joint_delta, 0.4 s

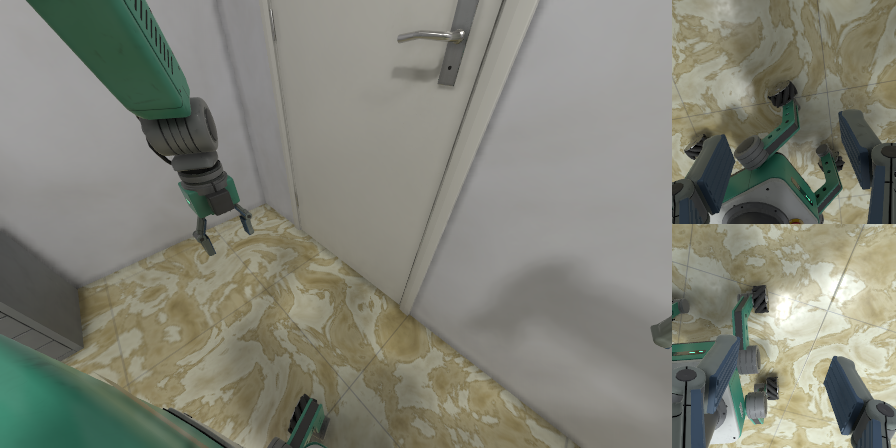R joints 132 60 64 129 113 86 -98, 358 -300 765, 0 0 -100, -30 -95 0, 58. L joints 161 -9 -19 134 27 -33 30, 338 360 708, 0 0 -100, 93 -36 0, 69. Torso joints 11. Base. Head 23 40. Camera 119 32 1024, 70 30 -65, 39 -92 0

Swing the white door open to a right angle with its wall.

L512472536482626527468494 B500500500
